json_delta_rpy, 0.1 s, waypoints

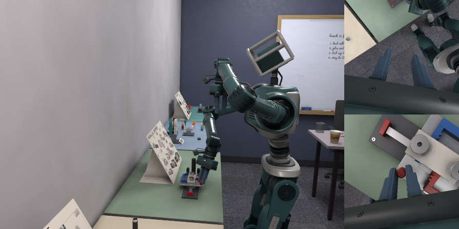R 374 111 58, 25 26 -93, 71 -70 0, 16. L 294 203 447, 0 0 -100, -70 -71 0, 36. Base. Camera 314 1651 703, 14 -97 -19, -99 -14 1

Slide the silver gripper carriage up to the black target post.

{"right": {"position": {"x": -4.4, "y": -35.0, "z": 0.1}, "rotation": {"roll": -1.2, "pitch": 0.2, "yaw": -0.3}, "grip": 0.00}, "left": {"position": {"x": -0.4, "y": -0.6, "z": -0.1}, "rotation": {"roll": 0.1, "pitch": -0.2, "yaw": 0.0}}, "base": {"forward": 0.2, "left": -0.1, "turn_left": 0.0}}
